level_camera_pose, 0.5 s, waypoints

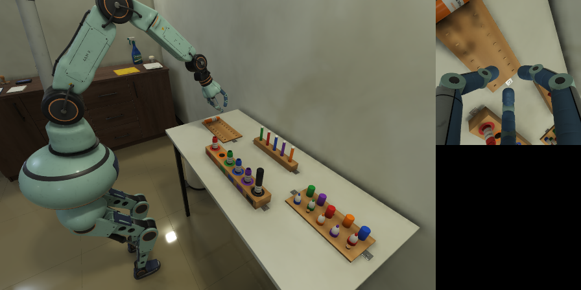R 5 456 979, 42 90 14, 79 -28 -54, 30, tips 0 -23 147, 20 11 147, -20 11 147. Base. Camera 609, -1 58 82, 100 2 0
R501614495542590514579472446030t500500500i500500500m500500500 B500500500

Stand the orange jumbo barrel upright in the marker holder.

R496639527500600500586500450030
